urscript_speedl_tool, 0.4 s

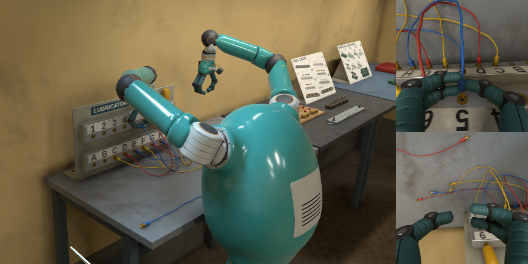R 58 558 1909, -3 100 3, -67 0 -75, 24, tips 0 -21 129, 12 20 130, -12 20 130. L -204 681 1779, -13 98 12, -73 -1 -68, 4, tips 0 11 130, 12 -8 130, -12 -10 132. Base. Camera 861, 2 36 93, 100 -5 0

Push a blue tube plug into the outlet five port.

speedl(in_tool([0.000, 0.000, 0.000, 0.00, 0.00, 0.00]), a=5) # right
rq_move(206) # right
set_thumb([0.000, 0.000, 0.000]) # right
set_index([0.000, 0.000, 0.000]) # right
set_middle([0.000, 0.000, 0.000]) # right
speedl(in_tool([-0.027, 0.001, 0.005, 0.00, 0.00, 0.00]), a=5) # left
rq_move(255) # left
set_thumb([0.000, 0.000, 0.000]) # left
set_index([0.000, 0.000, 0.000]) # left
set_middle([0.000, 0.000, 0.000]) # left
set_base([0.000, 0.000, 0.000])
